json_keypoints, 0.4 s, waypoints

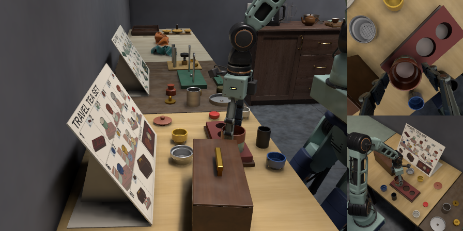R 420 75 91, 0 0 -100, -50 -87 0, 85. Base. Camera 659 846 518, -7 -90 -43, -100 8 0
{"arm": {"points": [420.1, 74.8, 210.9, 446.6, 120.1, 90.9, 394.2, 29.2, 90.9]}, "base": [0.0, 0.0, 0.000]}

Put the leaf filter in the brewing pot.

{"arm": {"points": [420.2, 74.5, 237.7, 446.8, 119.9, 117.8, 394.3, 29.0, 117.6]}}
